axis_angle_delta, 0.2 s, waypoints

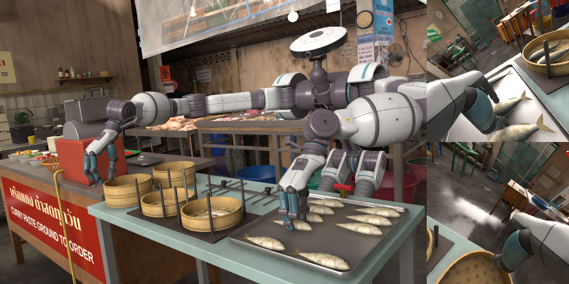R 1055 -364 113, 0 0 -100, 100 -1 0, 19, tips 21 38 153, 29 77 154, 6 77 155. L 881 289 25, 1 -1 -100, -100 -4 -1, 21, tips 21 -29 153, 23 -87 155, 9 -54 93. Base. Camera 1598 749 379, -69 -71 -15, -70 71 -11

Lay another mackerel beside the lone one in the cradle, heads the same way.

right position: 0.0 0.0 -0.1; gripper: 1.9; thumb: 0.0 0.0 0.0; index: 0.0 0.0 0.0; middle: 0.0 0.0 0.0
left position: 0.0 0.0 -0.4; rotation: 0.22 0.97 -0.10 0.2; gripper: 1.9; thumb: 0.0 -0.2 0.0; index: 0.0 0.2 0.0; middle: -0.1 0.0 0.0
base: 0.0 0.0 0.0
